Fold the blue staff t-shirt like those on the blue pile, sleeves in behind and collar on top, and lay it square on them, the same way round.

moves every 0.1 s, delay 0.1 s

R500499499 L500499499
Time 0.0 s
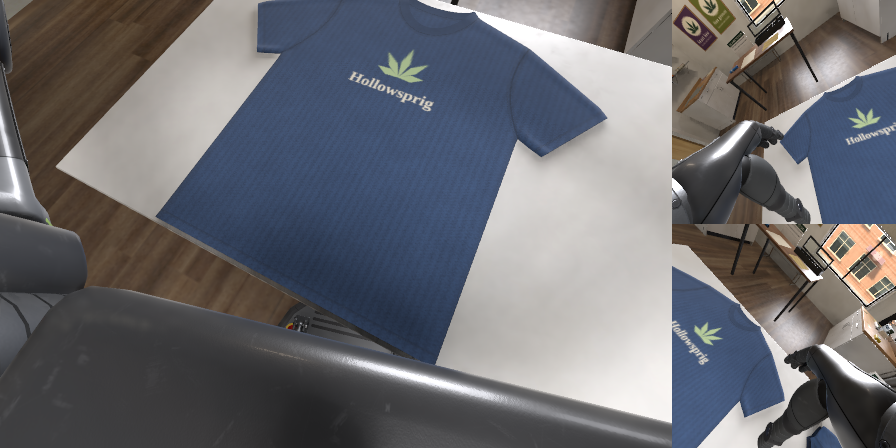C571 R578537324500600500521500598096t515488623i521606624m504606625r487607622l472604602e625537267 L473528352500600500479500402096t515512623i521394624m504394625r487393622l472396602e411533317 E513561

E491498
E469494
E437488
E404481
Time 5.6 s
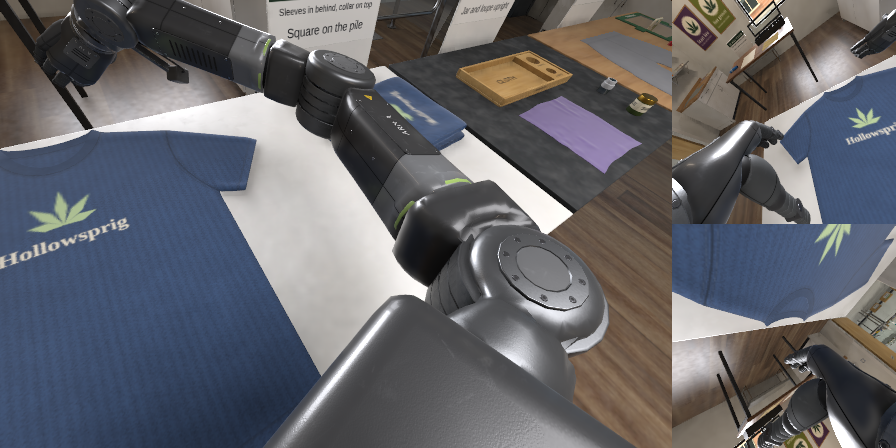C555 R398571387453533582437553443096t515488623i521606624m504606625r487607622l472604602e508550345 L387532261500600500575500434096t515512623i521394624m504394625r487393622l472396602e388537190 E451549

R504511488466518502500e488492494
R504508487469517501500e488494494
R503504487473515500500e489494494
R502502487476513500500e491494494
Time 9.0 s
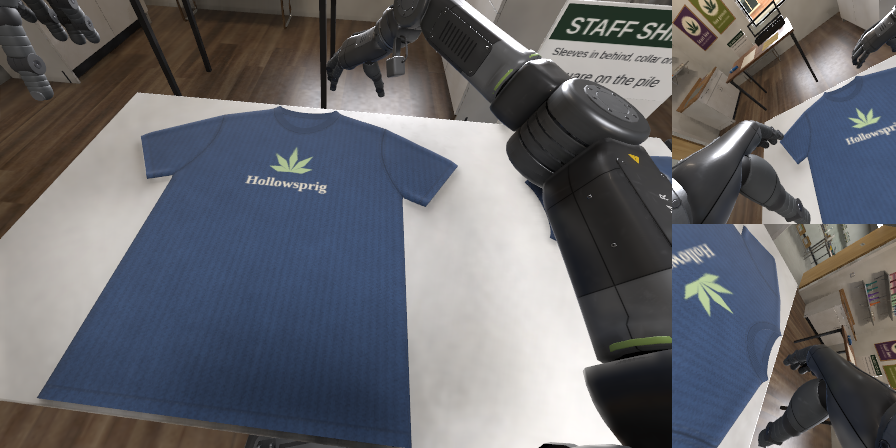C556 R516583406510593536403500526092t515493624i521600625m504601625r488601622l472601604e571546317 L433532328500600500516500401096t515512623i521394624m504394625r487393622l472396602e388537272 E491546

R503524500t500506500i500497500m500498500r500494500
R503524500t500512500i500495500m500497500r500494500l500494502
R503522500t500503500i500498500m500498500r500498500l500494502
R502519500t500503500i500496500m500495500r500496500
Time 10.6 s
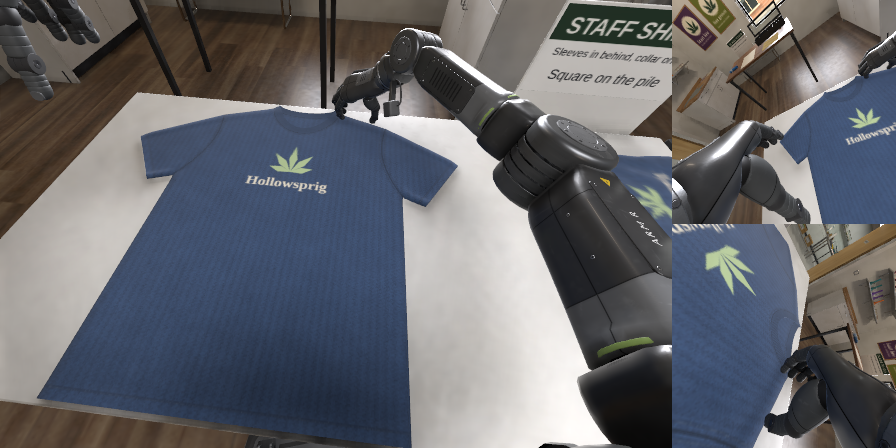C556 R518601406510593536403500526061t515509625i521585625m504586625r488586622l472588609e571555316 L433532327500600500516500401096t515512623i521394624m504394625r487393622l472396602e388537272 E491546

hold
hold
R501501499498500502500
R501503499495500504500
R501504499494500504500
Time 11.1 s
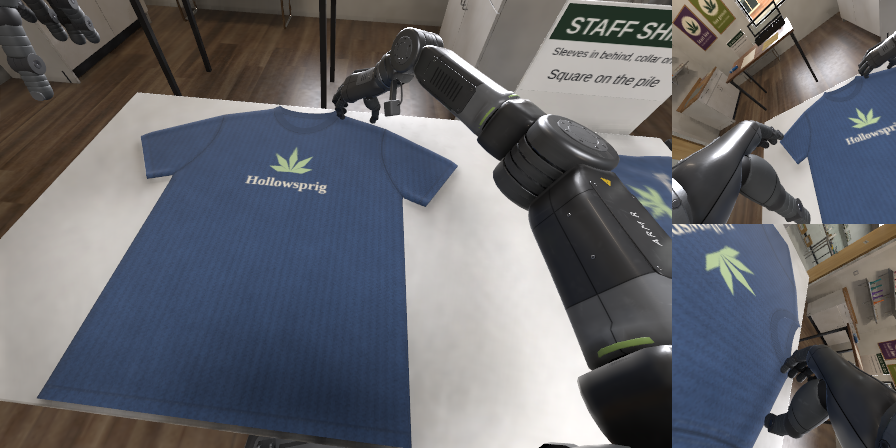C556 R518601406509593535403499526061t515509625i521585625m504586625r488586622l472588609e570555316 L433532328500600500516500401096t515512623i521394624m504394625r487393622l472396602e388537272 E491546

R501503499495500504500
R501502499497500503500
hold
hold
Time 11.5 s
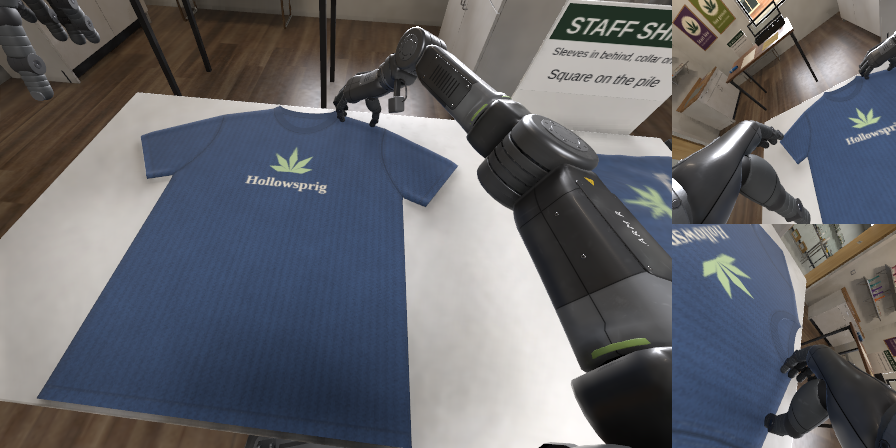C556 R518603406503596528404496526061t515509625i521585625m504586625r488586622l472588609e565556316 L433532327500600500516500401096t515512623i521394624m504394625r487393622l472396602e388537272 E491546

hold
R501500499
R501501499
hold
R500499498
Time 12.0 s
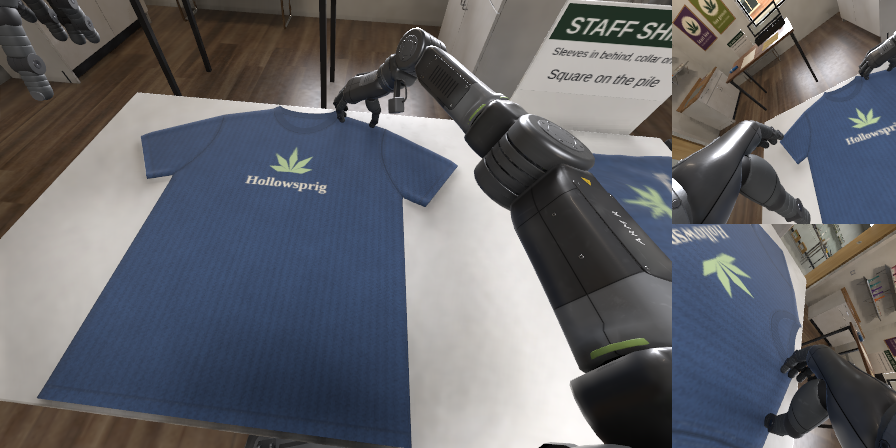C556 R518603407503596528404496526061t515509625i521585625m504586625r488586622l472588609e565556316 L433532327500600500516500401096t515512623i521394624m504394625r487393622l472396602e388537272 E491546

hold
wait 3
R501500498
R501501498
R501501498
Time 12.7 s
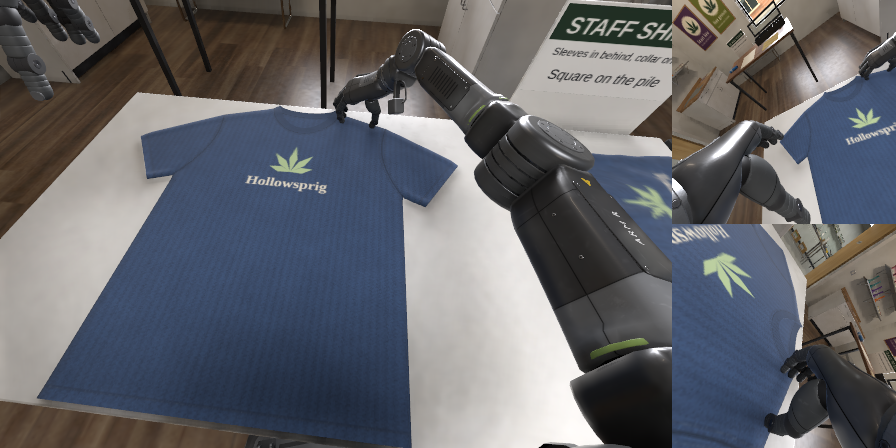C556 R518604406503596528404496526061t515509625i521585625m504586625r488586622l472588609e565556316 L433532327500600500516500401096t515512623i521394624m504394625r487393622l472396602e388537272 E491546

hold
Rt500499500
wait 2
R501501499
hold
R501502498t501499500
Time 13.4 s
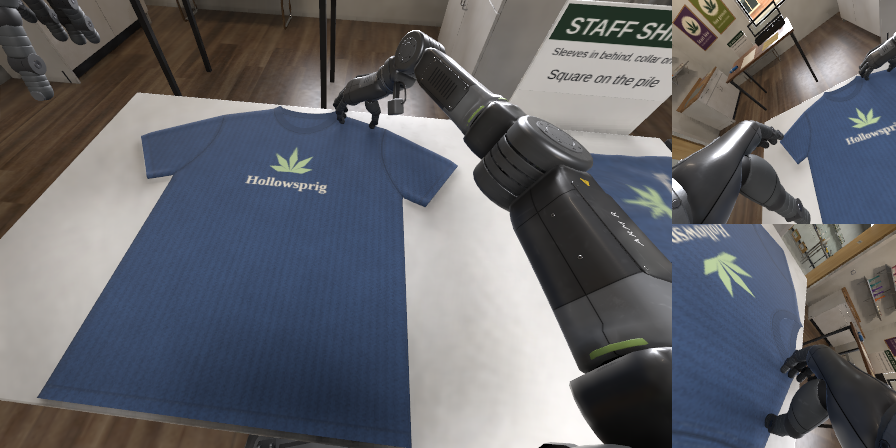C556 R518604407504596528404496526061t515509624i521585625m504586625r488586622l472588609e565556317 L433532328500600500516500401096t515512623i521394624m504394625r487393622l472396602e388537272 E491546

hold
Rt501499500
hold
Rt501502500i500497500m500497500r500497500l500498500
R501501499t501505500i500495500m500495500r500495500l500496500
Rm500495500r500495500
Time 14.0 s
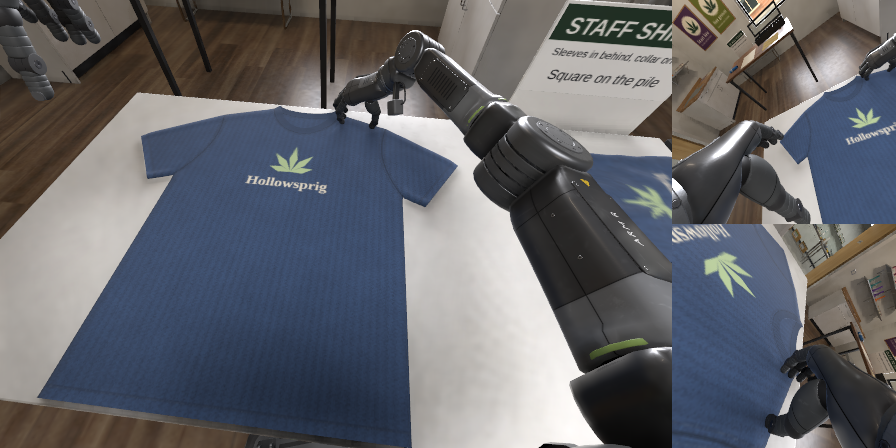C556 R518604407504596528404496526061t514509624i521585625m504585625r488585622l473587610e565556317 L433532328500600500516500401096t515512623i521394624m504394625r487393622l472396602e388537273 E491546

Rt501505500i500495500m500495500r500495500l500497500
Rt501505500i500495500m500495500r500495500l500496500
Rt501505500i500495500m500495500r500495500
Rt501505500i500495500m500495500r500495500l500497500
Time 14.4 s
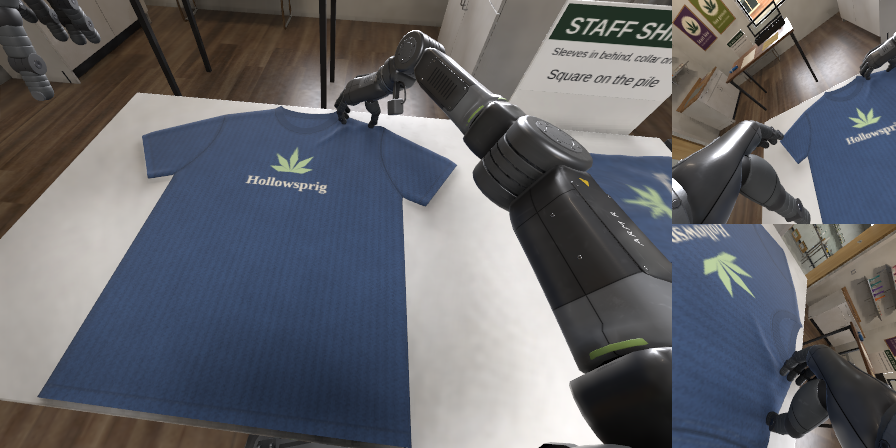C556 R518604407504596528404496526052t514512624i521579625m504578625r488579622l473582610e565556317 L433532328500600500516500401096t515512623i521394624m504394625r487393622l472396602e388537273 E491546

Rt501505500i500495500m500495500r500495500l500497500
Rt501505500i500495500m500495500r500495500l500497500
Rt501505500i500495500m500495500r500495500l500497500
Rt501505500i500494500m500495500r500495500l500497500
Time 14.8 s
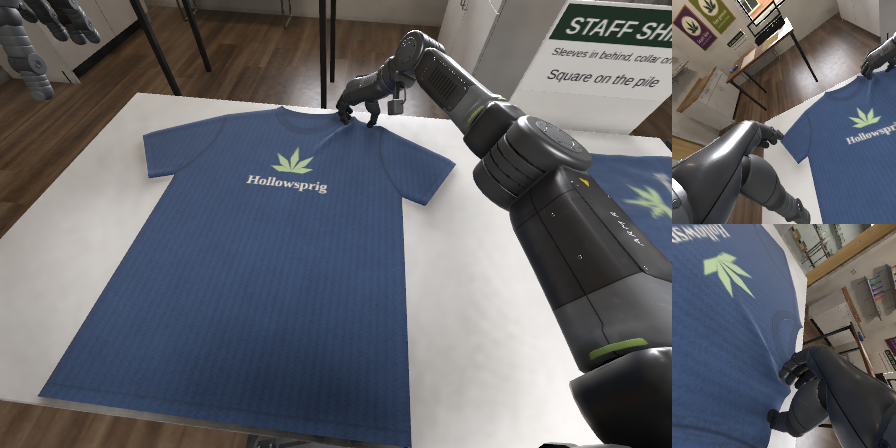C556 R518604407504596528404496526043t514515624i521574626m504572625r488572622l472578610e565556317 L433532328500600500516500401096t515512623i521394624m504394625r487393622l472396602e388537273 E491546

Rt501505500i500494500m500495500r500495500l500496500
Rt501505500i500494500m500495500r500495500
Rt501505500i500494500m500495500r500495500l500496500
Rt501505500i500493500m500495500r500495500l500496500
